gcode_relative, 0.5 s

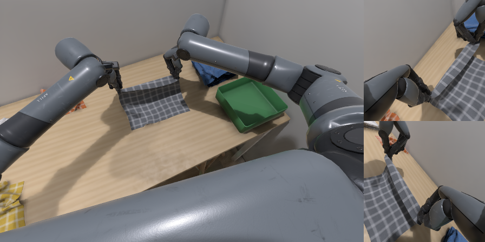R 599 -121 133, -18 -4 -98, 84 52 -18, 0, tips 17 39 123, 23 47 124, 6 51 124, -13 48 121. L 582 112 147, -18 -3 -98, -96 21 17, 0, tips 13 -39 124, 24 -49 124, 6 -52 125, -13 -48 121. Base. Camera 112 -17 661, 44 -12 -89, -26 -96 0

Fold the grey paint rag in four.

T1 G91 G1 X4.5 Y0.1 Z-5.0 A-0.2 B-0.2 C0.0 S0.1
T2 G91 G1 X4.2 Y0.2 Z-5.4
